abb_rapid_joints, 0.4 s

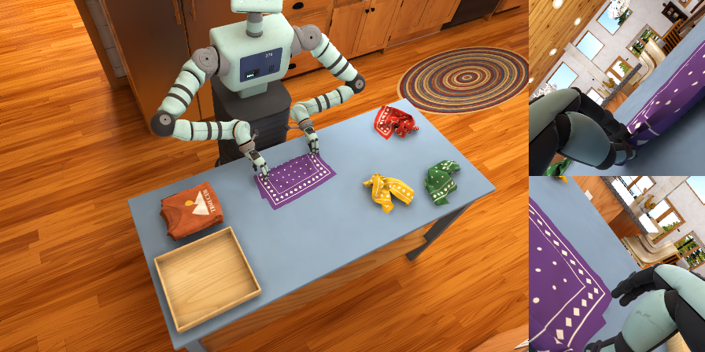R joints 66 65 -85 132 35 -78 112, 442 -154 913, 22 3 -98, 95 23 22, 57, tips 13 4 104, 18 74 106, 3 74 105. L joints 43 47 -88 127 3 -113 138, 406 127 865, 59 1 -81, -81 0 -59, 0, tips 13 -28 105, 18 -40 105, 7 -41 106. Torso joints 275. Base. Camera 1184 -519 2098, -50 26 -82, 42 91 3
T_ROB_R: MoveAbsJ [65.8,65.2,-84.8,131.7,35.3,-77.6,111.8], vmax, fine, tool0;
T_ROB_R: g_MoveTo 56.7;
T_ROB_R: Set_thumb [12.7,4.4,104.3];
T_ROB_R: Set_index [18.3,73.6,105.6];
T_ROB_R: Set_middle [3.1,73.8,105.2];
T_ROB_L: MoveAbsJ [43.4,46.7,-87.7,126.9,3.0,-112.6,137.8], vmax, fine, tool0;
T_ROB_L: g_MoveTo 0.0;
T_ROB_L: Set_thumb [12.9,-28.0,105.2];
T_ROB_L: Set_index [18.0,-39.6,104.6];
T_ROB_L: Set_middle [6.8,-40.6,106.1];
Set_torso [275.4];
Set_base [0.0,0.0,0.0];

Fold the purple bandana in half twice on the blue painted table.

T_ROB_R: MoveAbsJ [72.5,66.1,-86.9,122.1,44.1,-60.9,95.4], vmax, fine, tool0;
T_ROB_R: g_MoveTo 57.2;
T_ROB_R: Set_thumb [12.8,4.0,104.2];
T_ROB_R: Set_index [18.2,73.8,105.6];
T_ROB_R: Set_middle [3.1,74.0,105.3];
T_ROB_L: Set_thumb [15.4,-53.8,94.2];
T_ROB_L: Set_index [16.2,-26.6,98.0];
T_ROB_L: Set_middle [4.0,-31.7,101.3];
Set_base [0.0,-0.1,0.0];
